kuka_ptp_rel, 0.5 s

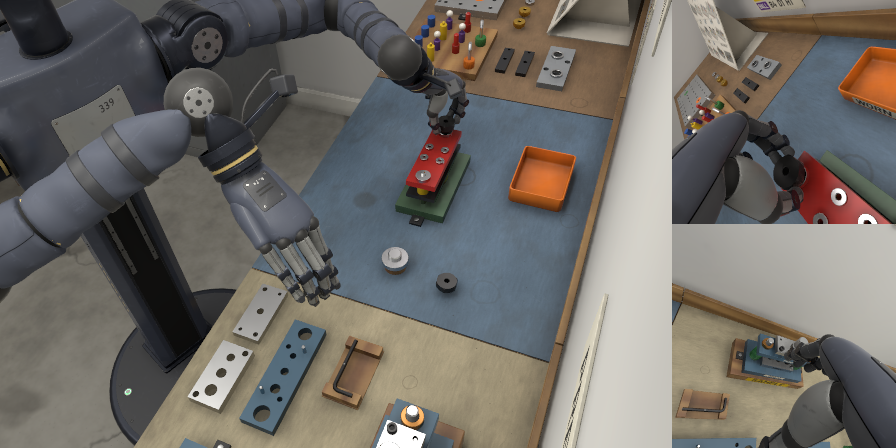R joints 103 10 -76 85 -115 97 -110, 573 36 312, 0 0 -100, 100 0 0, 96, tips 15 -12 123, 21 106 124, 4 106 125, -13 107 122, -28 104 102. L joints 2 75 4 117 42 -114 104, 391 535 113, 0 0 -100, 0 -100 0, 32, tips 14 -24 124, 24 -71 125, 6 -70 125, -10 -40 64, -21 -39 58. Torso joints 713. Camera 1002 -218 915, -54 40 -74, 68 73 -10

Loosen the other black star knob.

L: PTP_REL {A1 18.73, A2 5.41, A3 -22.74, A4 -3.01, A5 7.60, A6 -0.71, A7 13.65}
L: GRIP(14.9)
L: SET_thumb({thumb_x 1.1, thumb_y -9.0, thumb_z -3.0})
L: SET_index({index_x 0.0, index_y 5.9, index_z -0.9})
L: SET_middle({middle_x 0.3, middle_y 4.7, middle_z -1.2})
L: SET_ring({ring_x 0.6, ring_y 0.0, ring_z -5.1})
L: SET_little({little_x -0.2, little_y -0.2, little_z -3.9})
